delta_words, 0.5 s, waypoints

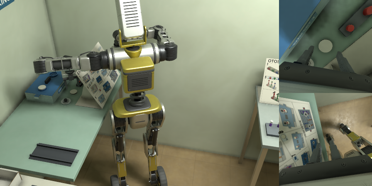R -147 1084 1750, 0 100 0, 98 0 -18, 26. L -484 1229 1697, 0 100 0, 96 0 29, 70. Base. Camera 2105, -1 61 79, 100 1 0

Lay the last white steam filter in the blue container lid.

R right 0 L down 40 away 1 tipaway 0 B500500500
